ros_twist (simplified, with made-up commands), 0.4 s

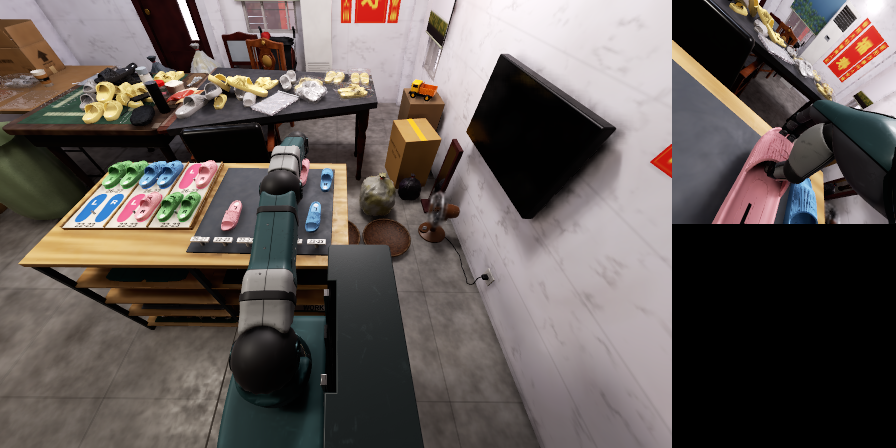R 98 -818 86, 1 -13 -99, 1 -99 13, 39, tips 15 19 123, 21 73 125, 4 73 125. Base. Head -90 50. Camera -60 96 746, 0 -64 -77, -100 0 0

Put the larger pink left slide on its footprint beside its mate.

twist: {linear: {x: 0.036, y: -0.045, z: 0.084}, angular: {x: -0.10, y: 0.00, z: 0.04}}
gripper: {position: 0.024}
thumb: {thumb_x: 0.000, thumb_y: 0.000, thumb_z: 0.000}
index: {index_x: 0.001, index_y: -0.006, index_z: 0.001}
middle: {middle_x: 0.000, middle_y: -0.005, middle_z: 0.000}
cmd_vel: {linear: {x: 0.000, y: 0.000}, angular: {z: 0.000}}
head: {pan: 0.00, tilt: 0.00}
